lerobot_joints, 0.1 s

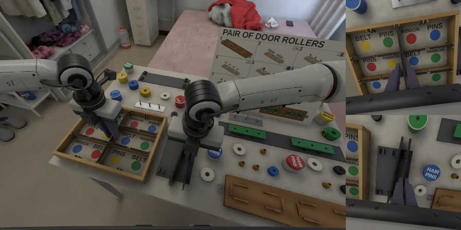R joints 87 24 -101 116 -98 81 -71, 344 -55 38, 0 0 -100, -27 -96 0, 4. L joints 94 48 -106 112 -93 76 -132, 419 208 46, 0 0 -100, -27 -96 0, 18. Torso joints 305. Base. Head 0 52. Camera 145 0 507, 62 0 -79, 0 -100 0
{"right_j1.pos": 87.0, "right_j2.pos": 24.2, "right_j3.pos": -101.0, "right_j4.pos": 116.5, "right_j5.pos": -98.1, "right_j6.pos": 80.5, "right_j7.pos": -71.3, "right_grip.pos": 3, "left_j1.pos": 93.6, "left_j2.pos": 48.1, "left_j3.pos": -106.5, "left_j4.pos": 111.5, "left_j5.pos": -92.9, "left_j6.pos": 76.3, "left_j7.pos": -132.1, "left_grip.pos": 14, "t1.pos": 304.9, "forward.pos": 0.0, "left.pos": 0.0, "turn_left.pos": 0.0, "pan.pos": 0.1, "tilt.pos": 52.0}

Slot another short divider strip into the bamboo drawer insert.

{"right_j1.pos": 90.7, "right_j2.pos": 23.4, "right_j3.pos": -97.2, "right_j4.pos": 116.5, "right_j5.pos": -92.6, "right_j6.pos": 83.9, "right_j7.pos": -71.2, "right_grip.pos": 0, "left_j1.pos": 99.2, "left_j2.pos": 50.7, "left_j3.pos": -105.9, "left_j4.pos": 113.8, "left_j5.pos": -88.1, "left_j6.pos": 79.7, "left_j7.pos": -132.4, "left_grip.pos": 14, "t1.pos": 303.5, "forward.pos": 0.0, "left.pos": 0.0, "turn_left.pos": 0.0, "pan.pos": 0.1, "tilt.pos": 51.9}
